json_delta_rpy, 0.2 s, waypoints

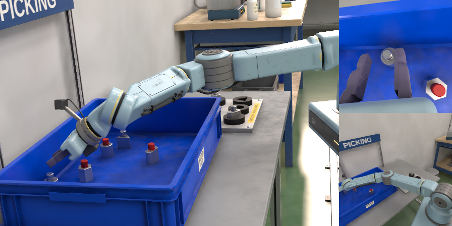R 878 168 95, 82 -13 -56, -16 -99 0, 35. Base. Camera 652 1331 542, -4 -95 -30, -99 7 -8

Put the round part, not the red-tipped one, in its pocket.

{"arm": {"position": {"x": 1.9, "y": -1.1, "z": -3.0}, "rotation": {"roll": -0.1, "pitch": -0.1, "yaw": 0.2}}, "base": {"forward": -0.1, "left": -0.3, "turn_left": 0.0}}
